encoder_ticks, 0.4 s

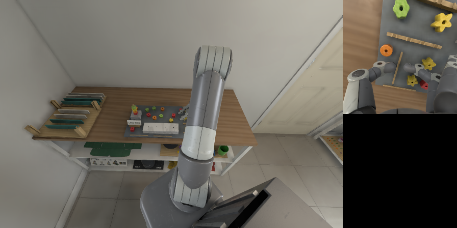R joints 45 37 0 104 -12 46 -123, 440 -388 40, 0 0 -100, 41 91 0, 18, tips 0 -22 158, 30 123 159, 0 19 160, -30 123 159. Torso joints 702. Base. Head -33 49. Camera 5 114 788, 55 -36 -75, -55 -84 0
2564,2465,2045,3229,1912,2573,644,18,0,-22,158,30,123,159,0,19,160,-30,123,159,702,0,0,2048,1671,2605

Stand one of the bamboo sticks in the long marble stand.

2565,2496,2047,3228,1921,2536,657,18,0,-22,158,30,125,156,0,19,160,-30,125,156,702,0,0,2048,1672,2605
